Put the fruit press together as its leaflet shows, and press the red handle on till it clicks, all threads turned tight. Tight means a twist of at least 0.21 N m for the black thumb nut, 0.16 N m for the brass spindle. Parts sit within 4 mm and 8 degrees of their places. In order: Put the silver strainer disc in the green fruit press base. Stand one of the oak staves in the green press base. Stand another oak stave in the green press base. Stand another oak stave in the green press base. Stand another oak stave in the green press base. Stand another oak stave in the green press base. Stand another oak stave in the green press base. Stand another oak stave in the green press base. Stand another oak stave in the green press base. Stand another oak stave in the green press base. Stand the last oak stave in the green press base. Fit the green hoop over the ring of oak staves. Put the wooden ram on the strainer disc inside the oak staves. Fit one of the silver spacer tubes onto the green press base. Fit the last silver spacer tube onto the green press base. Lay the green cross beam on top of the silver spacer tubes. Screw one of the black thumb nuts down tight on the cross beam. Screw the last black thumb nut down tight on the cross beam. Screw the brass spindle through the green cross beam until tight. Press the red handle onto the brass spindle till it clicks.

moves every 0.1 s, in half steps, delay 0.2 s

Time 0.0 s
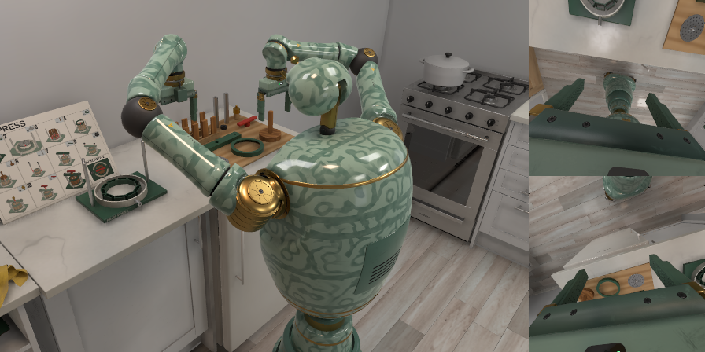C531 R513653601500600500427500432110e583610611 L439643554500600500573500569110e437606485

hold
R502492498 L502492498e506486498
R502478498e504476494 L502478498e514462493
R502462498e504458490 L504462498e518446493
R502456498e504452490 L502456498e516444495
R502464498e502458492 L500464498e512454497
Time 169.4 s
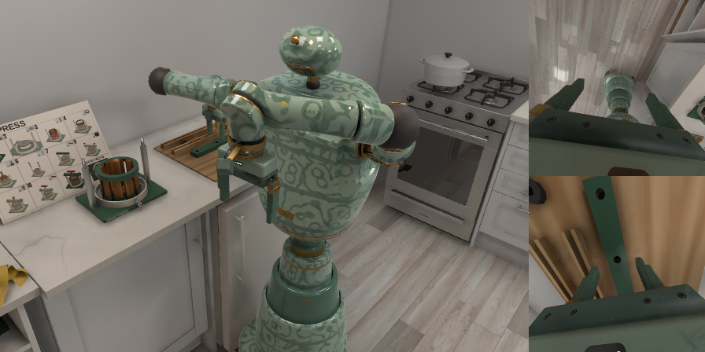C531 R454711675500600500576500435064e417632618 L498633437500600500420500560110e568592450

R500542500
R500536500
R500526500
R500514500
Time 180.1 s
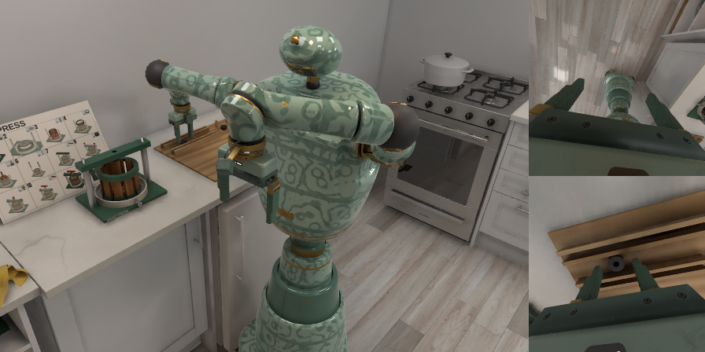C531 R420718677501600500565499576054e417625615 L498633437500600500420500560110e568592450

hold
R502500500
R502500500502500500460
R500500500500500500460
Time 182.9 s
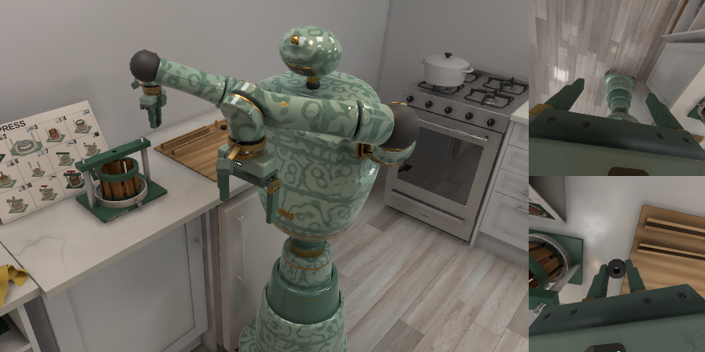C531 R399682634501600501524498597030e419603567 L498633436500600500420500560110e568592450

R454478402500468500500
R454476402500470500500
R454476402498470500500
R454476402498468500500
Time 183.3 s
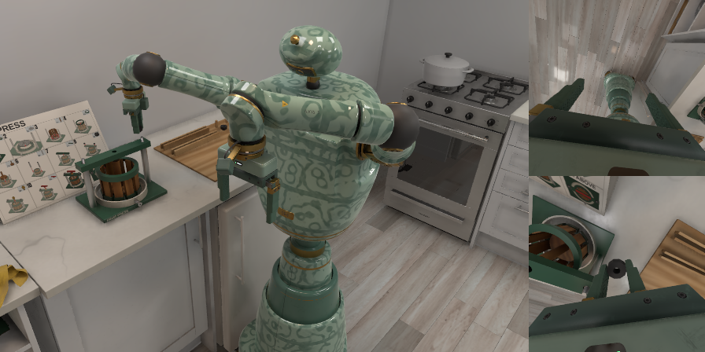C531 R389677612500600502500498600030e426601553 L498633436500600500420500560110e568592450

R454476404498470500500
R454476404500470500500
R454476402500470500500
R454476402498470500500
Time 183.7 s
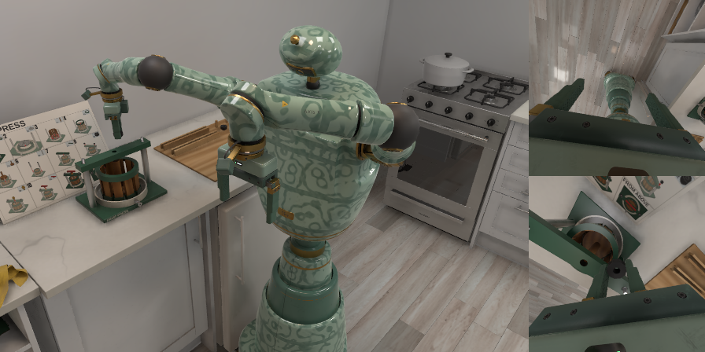C531 R376671587500600502474498596030e432600544 L498633437500600500420500560110e568592450

R454476404498468500500
R454478406498470500500
R458486412498472502500
R469506439498480502500
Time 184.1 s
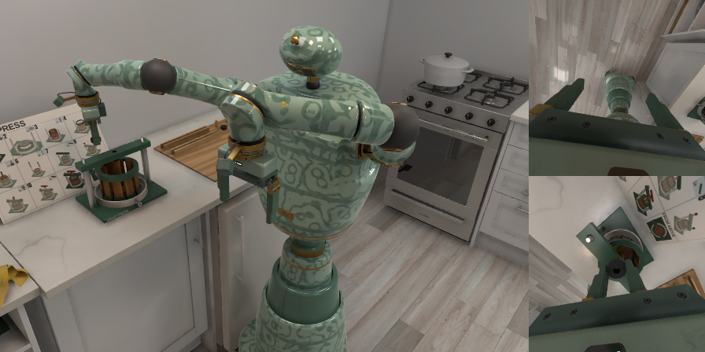C531 R367667568501600502454499589030e434602541 L498633437500600500420500560110e568592450

R483522467498490500500
R493518488498496500500
hold
hold
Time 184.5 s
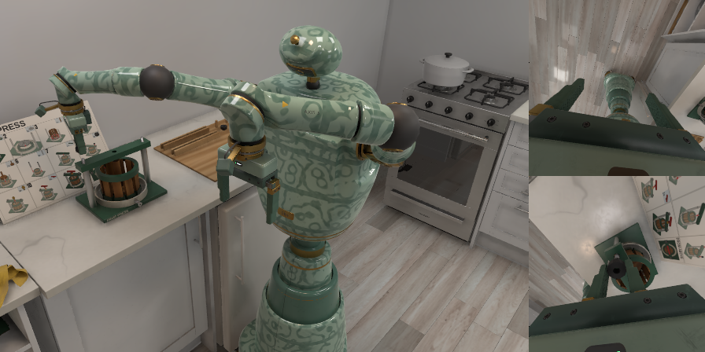C531 R363670559500600501445499584030e432605540 L498633436500600500420500560110e568592450

hold
R500510502
R500522502502500500500
R502526502
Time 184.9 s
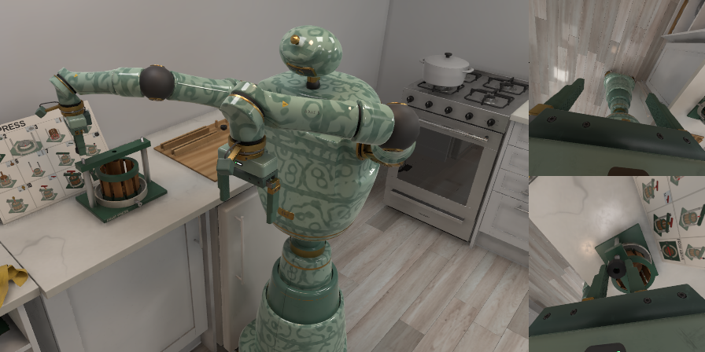C531 R363671559500600501445499584030e432606540 L498633436500600500420500560110e568592450

R502524502
R502522502
R502520502
hold
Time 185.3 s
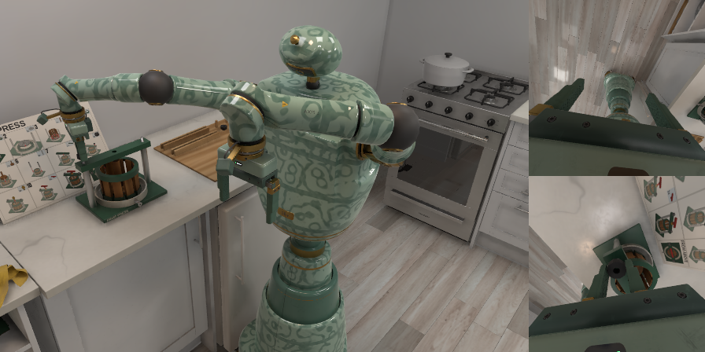C531 R363677559500600502445499584030e432609539 L498633436500600500420500560110e568592450

R500504500
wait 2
R502504500500542500500
R502504500500586500500
R502504500500600500500
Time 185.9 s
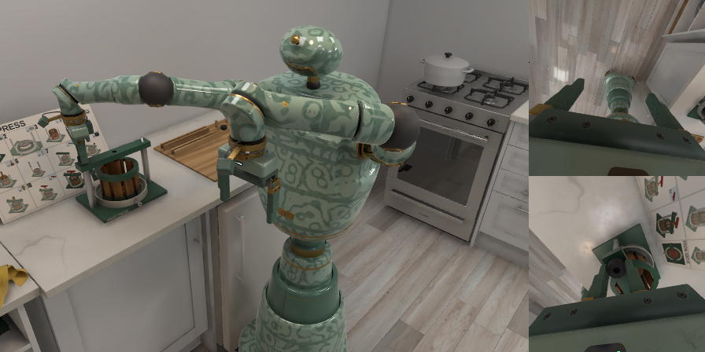C531 R363677559500600501449499586030e432611538 L499633437500600500420500560110e568592450

R502504500500600500500
R502504500500600500500
R502504500500602500500
R502502500500602500500
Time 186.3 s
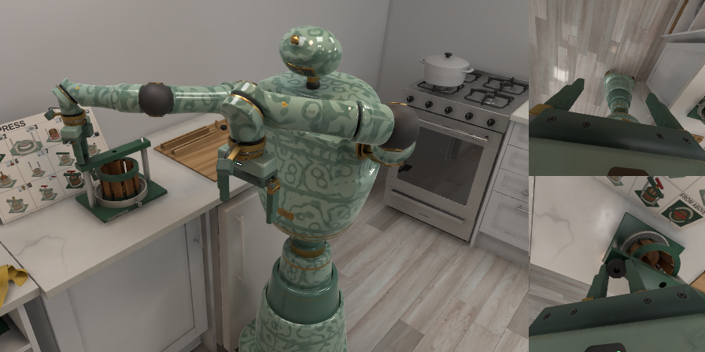C531 R363677559500600501530499595030e432618535 L498633436500600500420500560110e568592450

R502502502500602500500
R502502502500602500500e500528496
R502502502500600500500
R502502502500600500500
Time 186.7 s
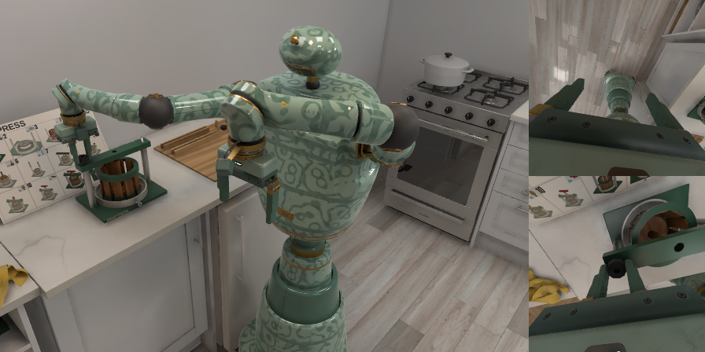C531 R363677559500600501583499555030e431625534 L498633436500600500420500560110e568592450

R502502502500602500500
R502502502500602500500
R502502502500602500500
R502502502500602500500
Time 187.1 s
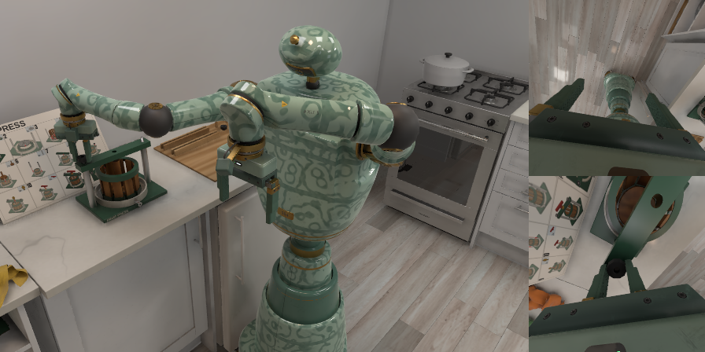C531 R363677559500600501596500473030e430633534 L498633436500600500420500560110e568592450

R502502502500600500500
R504502502500600500500
R504500502500602500500
R504500502500602500500
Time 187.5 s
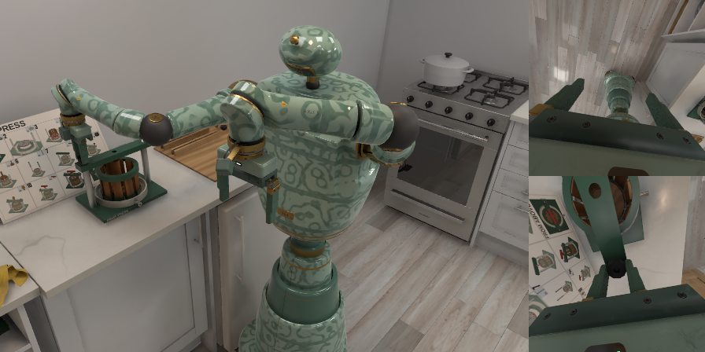C531 R363677559500600501558501419030e429640536 L498633436500600500420500560110e568592450

R504500502500602500500e496520508
R504500502500602500500e496508504
R504500500500594500500e500502500
R504500500500558500500
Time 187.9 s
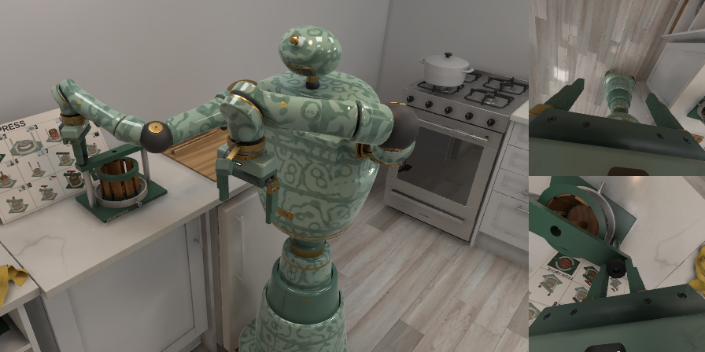C531 R363678559500600501485501401030e429645538 L498633436500600500420500560110e568592450

R504500500500520500500
hold
hold
R504500500500500498513
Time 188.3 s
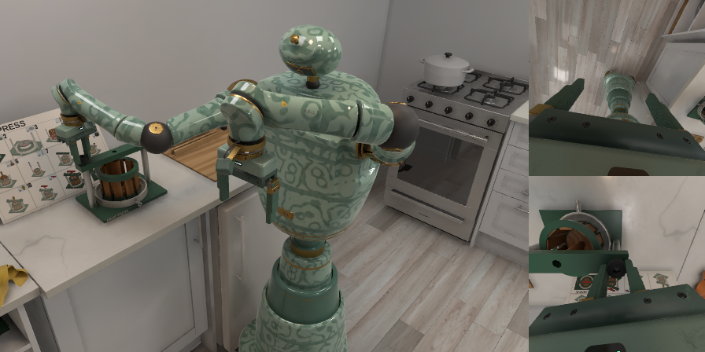C531 R363678559500600501452501412030e429645538 L498633436500600500420500560110e568592450

hold
hold
hold
R500498500500476500500
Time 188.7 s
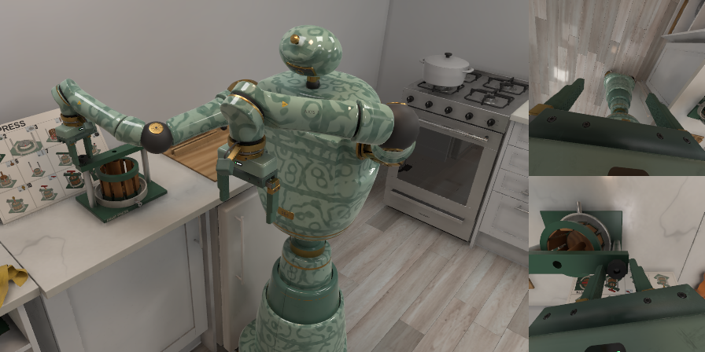C531 R363678559500600501452502412043e429645538 L498633436500600500420500560110e568592450

R500498500500432500500
R500500500500404500500
R500500500500394500500
R500498500500394500500
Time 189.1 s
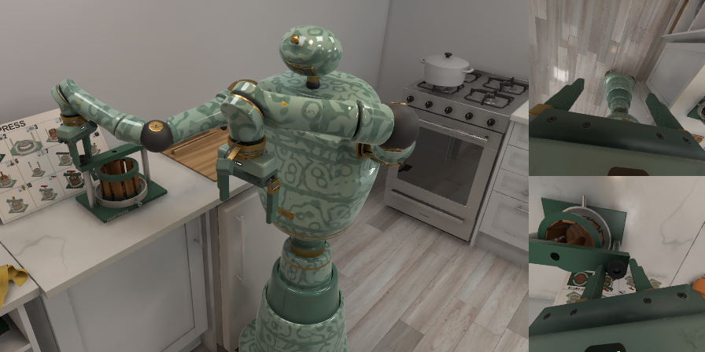C531 R363678559500600501494501400043e429641536 L498633436500600500420500560110e568592450

R500498500500394500500
R502498500500394500500e506460492
R502498500500394500500
R502498502500394500500
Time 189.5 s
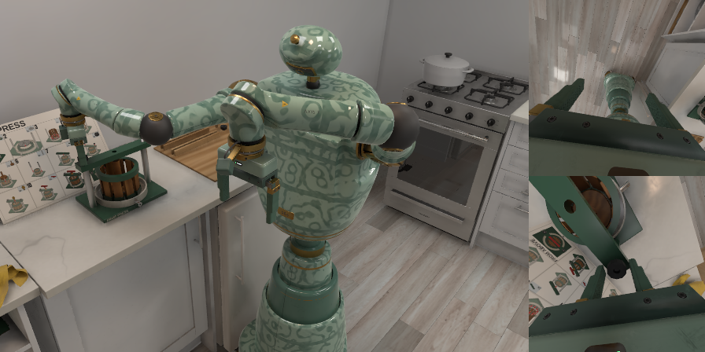C531 R363678559501600501569500427043e430633535 L498633437500600500420500560110e568592450

R502498502500394500500
R502498502500394502500
R500498502500392502500
R502498500502392500500e502462504
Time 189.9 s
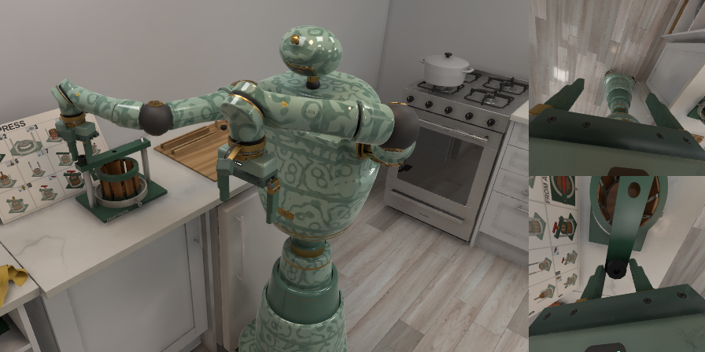C531 R363678559500600500600500501043e431626534 L498633437500600500420500560110e568592450

R502498500502394500500
R500498502500394500500
R500498502500394500500
R502498502500394500500
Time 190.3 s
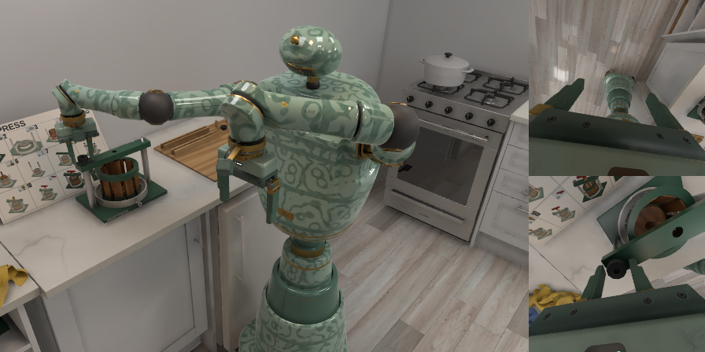C531 R363678559501600501567499574043e431618536 L498633436500600500420500560110e568592450

R502498502500394500500
R500498502500394500500e501460518
R500498502500394500500
R500498502500394500500
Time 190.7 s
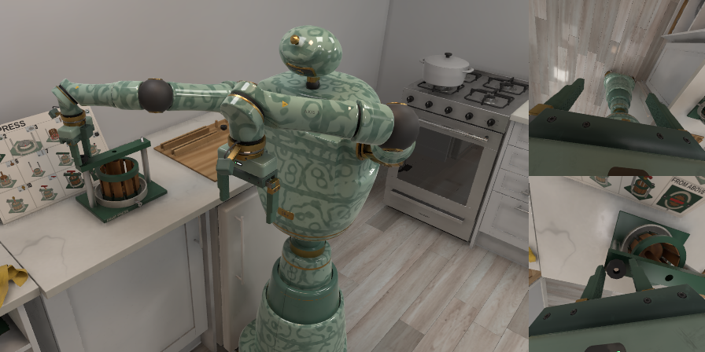C531 R363677559500600501491499600043e431610539 L498633436500600500420500560110e568592450

R500500502500394500500
R500498500500408500500
R502498500500430500500
R502498500500456500500
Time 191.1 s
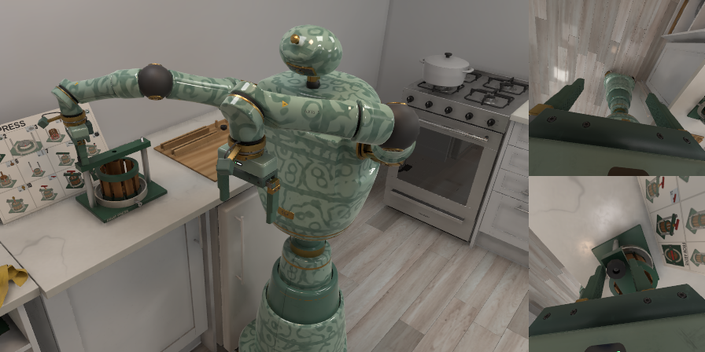C531 R362677559500600502424499565043e431603543 L498633436500600500420500560110e568592450

R500500500500482500500
hold
hold
R502498502500502500460
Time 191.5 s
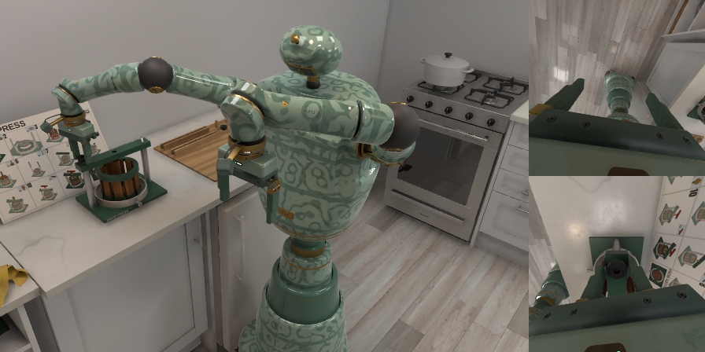C531 R362677559500600502412499548043e431601545 L498633436500600500420500560110e568592450

R502498502500500500460
R502498500498500500462
hold
R500498500500524500500
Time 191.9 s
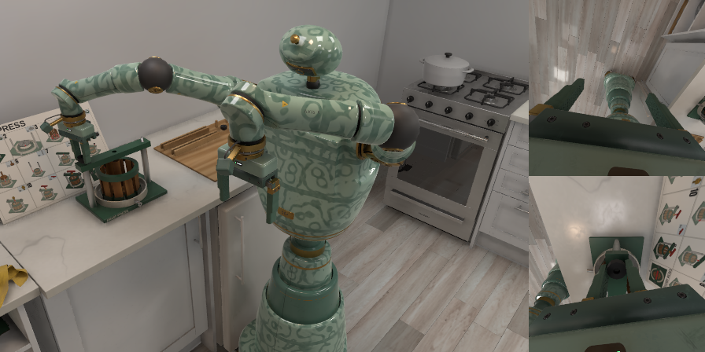C531 R362677559500600501412499548030e431601545 L498633436500600500420500560110e568592450

R500498500500568500500
R502498500500596500500
R502498500500604500500
R502498500500604500500e503528482
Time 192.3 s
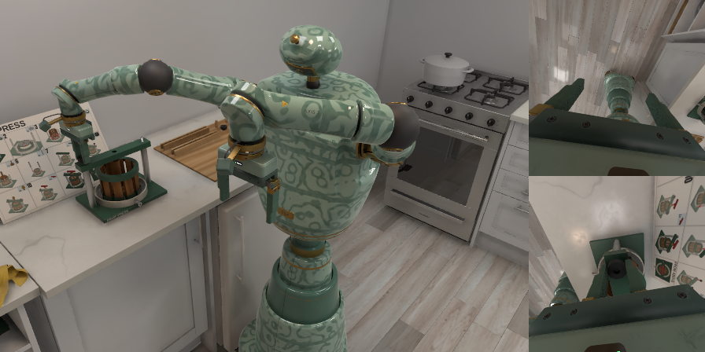C531 R363678559500600501434499575030e431605542 L498633437500600500420500560110e568592450

R500498500500604500500
R500500500500604500500
R500500500500604500500
R500500500500604500500
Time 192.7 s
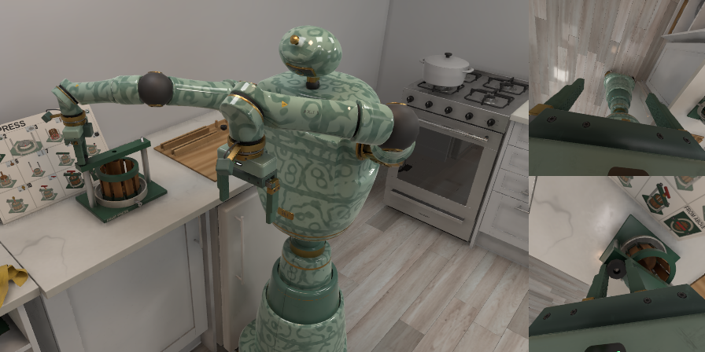C531 R363678559500600501508499600030e431612538 L498633437500600500420500560110e568592450

R500500500502604500500
R500500500502604500500
R500500500500604500500e500530494
R500500500500604500500
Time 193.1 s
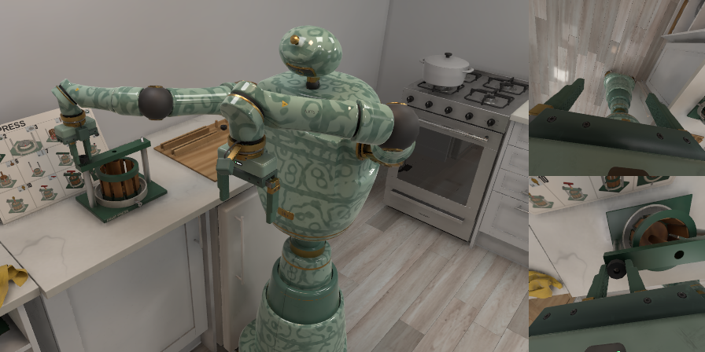C531 R363678559501600501583499556030e431621535 L498633437500600500420500560110e568592450

R500500500500604500500
R500500500500604500500
R500500500500604500500
R500500500500604500500
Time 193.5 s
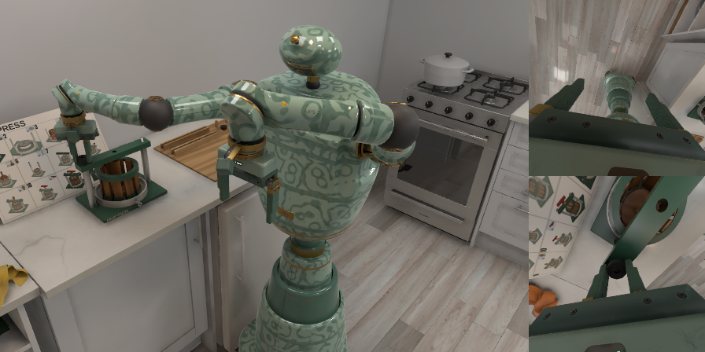C531 R363678559500600501598500479030e431628534 L498633437500600500420500560110e568592450

R500500500500604500500
R500500500500604500500e496528504
R500500500500606500500
R500500500500606500500
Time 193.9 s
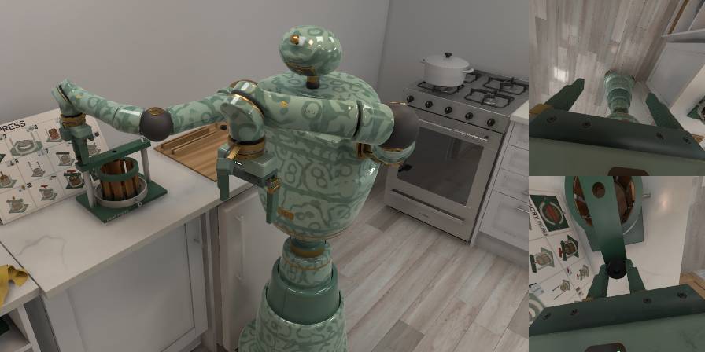C531 R363678559500600501561501421030e430635535 L498633437500600500420500560110e568592450

R500500500500604500500
R500500500500604500500
R500500500500604500500
R500500500500604500500
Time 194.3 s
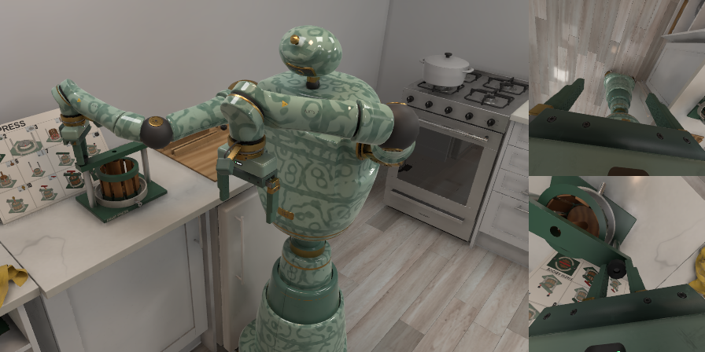C531 R363678559500600501475501403030e429643537 L498633437500600500420500560110e568592450

R500498500500604500500
R500498500500580500500
R500498500502538502500
hold
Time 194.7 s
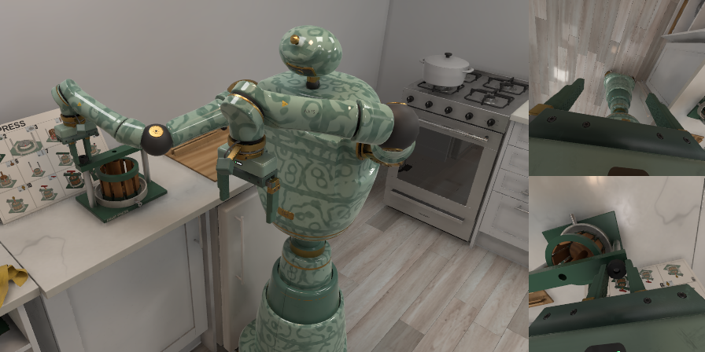C531 R363678559501600501420501440030e428649540 L498633437500600500420500560110e568592450

R500498500500500500500
hold
R500498500498500500513
hold
hold
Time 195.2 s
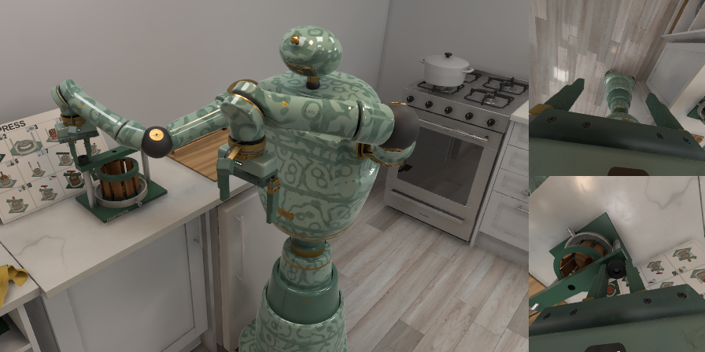C531 R363678559500600502415501448030e428650541 L498633437500600500420500560110e568592450

hold
R502500502500474500500
R502500502500432500500e505476486
R500498500500404500500
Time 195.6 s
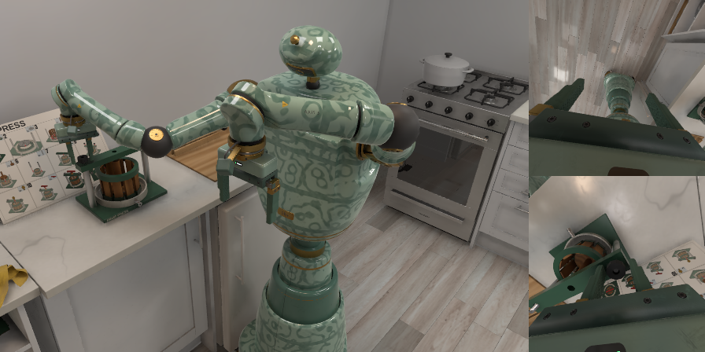C531 R363678559500600501419501441043e428649540 L498633436500600500420500560110e568592450

R500498500502394500500
R502498500502394500500
R502498500500394500500
R502498500500394500500
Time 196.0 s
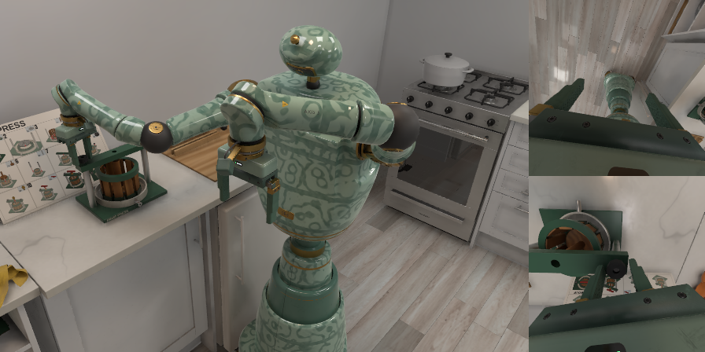C531 R363678559500600501483501401043e429642537 L498633436500600500420500560110e568592450

R502498500500394500500
R502498500500396500500
R500498500500396500500e506462494
R500498502502394500500
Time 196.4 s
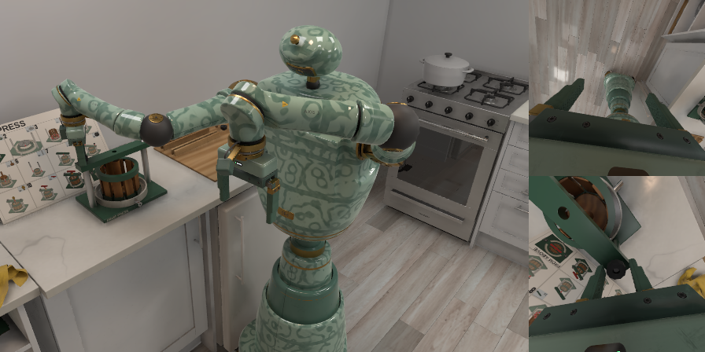C531 R363678559500600501552500415043e430635535 L498633436500600500420500560110e568592450

R502498502502394502500
R502498500500394500500
R502498502500394500500
R502498502500394500500
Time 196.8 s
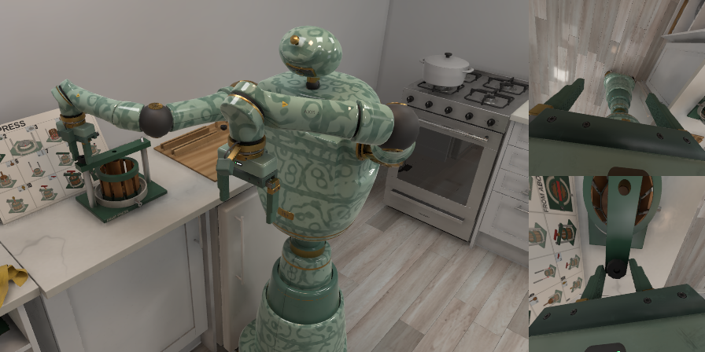C531 R363678559500600501598500479043e431627534 L498633436500600500420500560110e568592450

R502498502500396500500e506460504
R500498500500396500500
R500498500500394500500
R500498502500394502500
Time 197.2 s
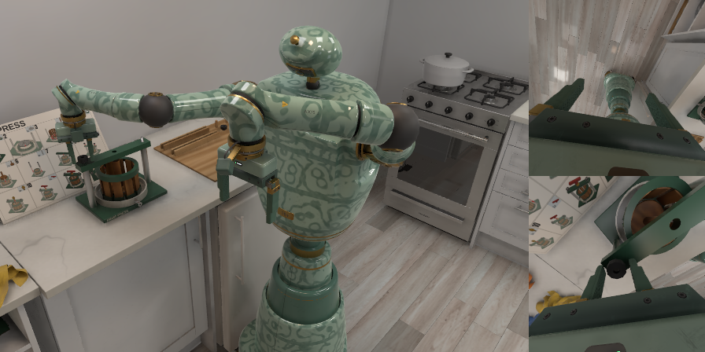C531 R363678559501600501582499557043e431619535 L498633436500600500420500560110e568592450

R500498502500394502500
R502498502500394500500
R502498502500394500500e499462518
R500498502500394500500
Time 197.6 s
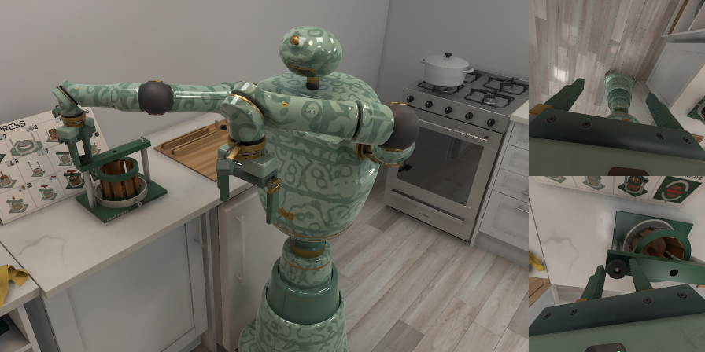C531 R363678559500600501504499600043e432612538 L498633436500600500420500560110e568592450

R500498502500396500500
R500500500500396500500
R500500500500394500500
R500498502500408500500e495468530
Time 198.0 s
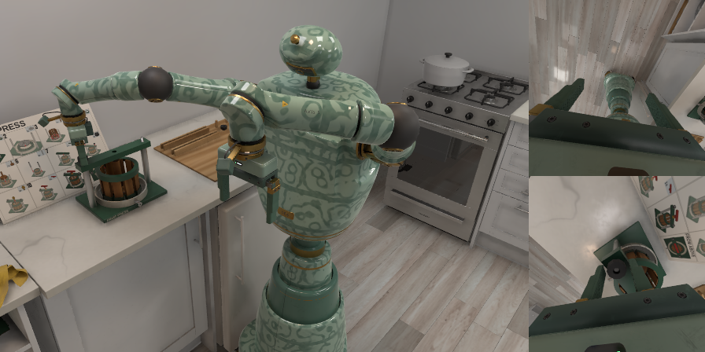C531 R362678559500600501430499572043e431604543 L498633437500600500420500560110e568592450

R502498500500430500500
R502498502500456500500
hold
R500498500500498500500
